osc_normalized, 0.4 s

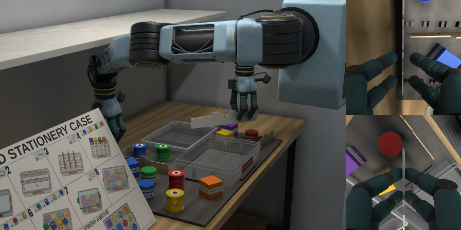R 350 -201 121, 0 0 -100, -80 60 0, 0, tips 19 -6 130, 19 7 130, -19 7 130, -19 -6 130. L 601 167 97, 0 0 -100, -99 -11 0, 15, tips 19 16 131, 19 -16 131, -19 -16 131, -19 16 131. Base. Camera -291 1129 580, 54 -79 -30, -83 -56 -1

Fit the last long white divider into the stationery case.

[-0.085, 0.263, -0.016, 0.007, 0.002, 0.456, 0.99, 0.000, 0.000, 0.000, 0.000, 0.000, 0.000, 0.000, 0.000, 0.000, 0.000, 0.000, 0.000, 0.000, 0.000, 0.000, 0.000, 0.000, 0.000, 0.72, 0.000, 0.000, 0.000, 0.000, 0.000, 0.000, 0.000, 0.000, 0.000, 0.000, 0.000, 0.000, 0.000, 0.000, 0.000]
